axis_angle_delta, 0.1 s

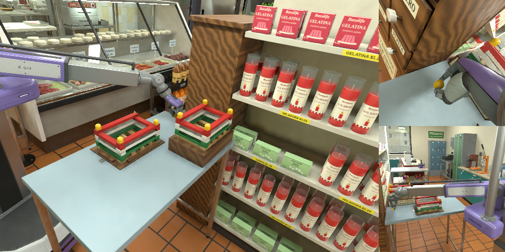R 721 559 50, 0 0 -100, 97 26 0, 2, tips 15 32 122, 16 66 123, 6 33 79, -8 30 72, -17 30 63. Base. Camera 1187 -494 656, -29 81 -50, 92 39 9

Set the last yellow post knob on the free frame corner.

position: -2.5 -3.7 3.8; rotation: -0.16 0.95 -0.29 0.1; gripper: 0.0; thumb: 0.2 1.3 -0.4; index: 0.2 -1.4 -0.3; middle: 0.1 -0.1 -0.4; ring: 0.0 -0.1 -0.4; little: 0.1 0.0 -0.3
base: 0.0 0.0 0.0
